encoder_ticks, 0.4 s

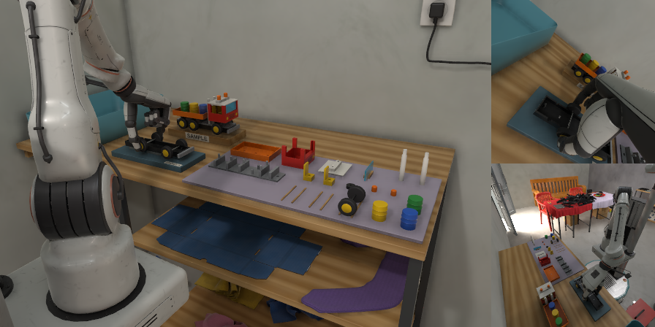R joints -43 9 115 -57 39 65, 531 340 55, 3 0 -100, 100 4 3, 51, tips 22 17 177, 22 113 178, 9 64 89, -15 61 80, -31 60 72. Torso joints 375. Base. Camera -258 -545 465, 76 51 -40, 55 -84 -3
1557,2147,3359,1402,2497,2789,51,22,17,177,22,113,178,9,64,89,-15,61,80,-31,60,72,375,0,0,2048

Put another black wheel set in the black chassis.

1557,2153,3362,1394,2491,2802,35,22,27,176,22,102,177,9,64,89,-15,61,79,-31,60,72,375,0,0,2048
